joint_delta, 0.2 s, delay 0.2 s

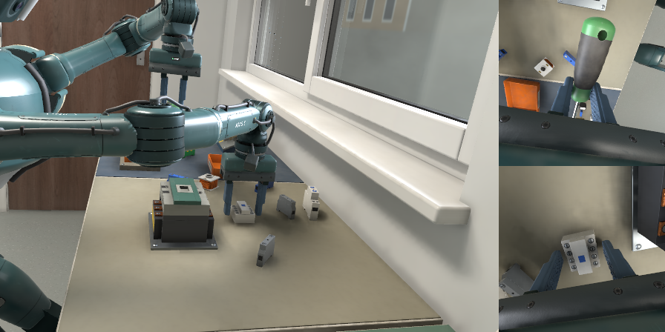R joints 94 -1 -94 54 96 -89 -41, 550 27 28, 0 0 -100, -100 -9 0, 60. L joints 120 41 -88 106 119 -105 -21, 383 156 217, -1 1 -100, -100 0 1, 26. Torso joints 243. Base. Camera 377 -850 402, 19 94 -29, 98 -16 12

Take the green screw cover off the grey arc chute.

R572491542471532422488500 L500500500500500500500474
